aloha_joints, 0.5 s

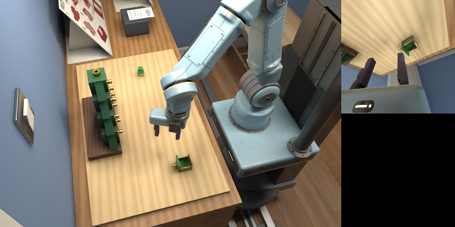R joints -1 7 20 124 -10 51 -60, 407 138 917, 5 11 -99, -90 44 0, 53. Torso joints 381. Camera 552 618 1678, -16 -59 -79, -97 25 0
[-0.021, 0.126, 0.341, 2.163, -0.176, 0.899, -1.040, 0.74, 0.381]

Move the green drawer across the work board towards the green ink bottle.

[-0.144, 0.162, 0.432, 2.169, -0.326, 0.953, -1.107, 0.74, 0.381]
